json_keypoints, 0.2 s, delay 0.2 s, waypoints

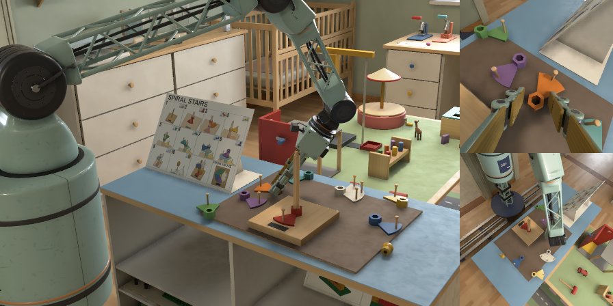R 822 -92 42, -27 51 -82, 88 47 0, 54. Camera -589 -1068 839, 71 60 -37, 63 -78 -4
{"arm": {"points": [855.0, -152.2, 140.5, 789.6, -109.1, 42.4, 854.9, -74.2, 42.2]}}

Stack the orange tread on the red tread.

{"arm": {"points": [854.5, -151.7, 140.1, 807.1, -99.1, 41.7, 837.2, -83.2, 41.6]}}
